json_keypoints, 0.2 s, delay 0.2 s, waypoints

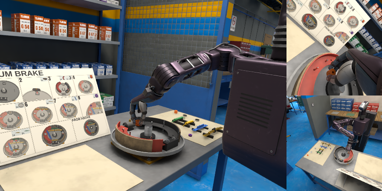R 462 99 115, 0 -1 -100, 95 30 0, 12, tips 13 24 105, 20 48 106, 5 50 105, -8 36 49, -18 34 44. Base. Camera -201 473 378, 84 -49 -22, -49 -87 8
{"arm": {"points": [462.4, 99.4, 235.3, 447.0, 93.8, 115.3, 477.5, 103.5, 115.2], "thumb": [12.6, 24.4, 104.6], "index": [20.3, 48.0, 105.9], "middle": [5.4, 50.0, 104.9], "ring": [-8.2, 35.6, 48.6], "little": [-17.8, 34.2, 44.3]}, "base": [0.0, 0.0, 0.000]}

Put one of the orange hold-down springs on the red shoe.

{"arm": {"points": [454.1, 130.9, 224.4, 444.9, 128.3, 104.3, 464.0, 134.3, 104.4], "thumb": [13.6, 33.4, 101.8], "index": [19.4, 42.9, 104.4], "middle": [5.3, 46.8, 103.5], "ring": [-8.4, 33.9, 49.9], "little": [-17.4, 33.8, 44.6]}}
